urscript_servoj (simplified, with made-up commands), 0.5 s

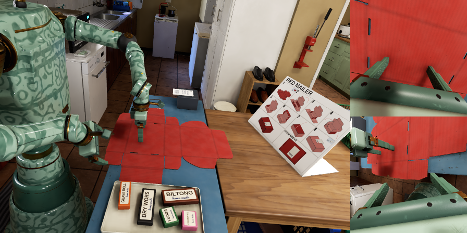R joints 73 72 -107 136 52 -35 80, 336 -168 63, 32 57 -75, 25 -82 -52, 110. L joints 87 10 -111 83 104 -78 100, 461 20 16, 6 0 -100, 2 -100 0, 101. Torso joints 406. Base. Camera 522 -878 628, 8 86 -50, 99 -2 12
right: servoj([1.2738, 1.2538, -1.8735, 2.3671, 0.9119, -0.6036, 1.3999])
right: rq_move(0)
left: servoj([1.5198, 0.1721, -1.9393, 1.4518, 1.8107, -1.3689, 1.7508])
left: rq_move(21)
set_torso([0.406])
set_base([0.000, 0.000, 0.0000])

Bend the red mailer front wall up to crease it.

right: servoj([1.2743, 1.2545, -1.8733, 2.3683, 0.9124, -0.6046, 1.4004])
left: servoj([1.5494, 0.1772, -1.9421, 1.4933, 1.8413, -1.4005, 1.7784])
set_base([0.000, 0.000, 0.0002])
